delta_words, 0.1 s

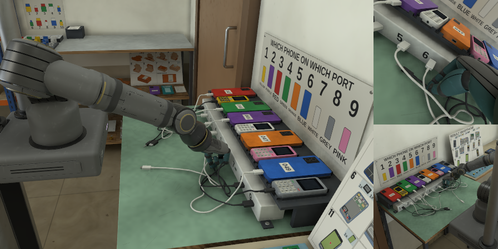R 84 489 694, -3 97 26, 99 0 13, 0, tips 14 33 105, 14 42 105, 5 37 62. Base. Camera 502, 1 46 89, 100 -1 0

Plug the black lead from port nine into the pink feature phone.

R right 3 down 1 near 11 tipaway 0t499507499i500498499m500500500 B500500500
